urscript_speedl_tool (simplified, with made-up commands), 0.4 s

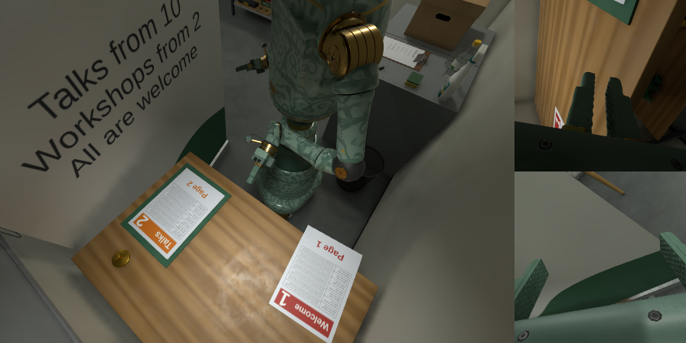R -70 826 1112, -88 45 16, 41 53 74, 110. L -19 790 418, -48 49 -73, 27 87 41, 13. Base. Camera 861, 0 87 50, 100 -1 0

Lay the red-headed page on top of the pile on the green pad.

right: speedl(in_tool([0.000, 0.000, 0.000, 0.00, 0.00, 0.00]), a=5)
right: rq_move(0)
left: speedl(in_tool([-0.222, 0.043, -0.014, 0.23, -0.05, -0.03]), a=5)
left: rq_move(154)
set_base([0.000, 0.000, 0.000])
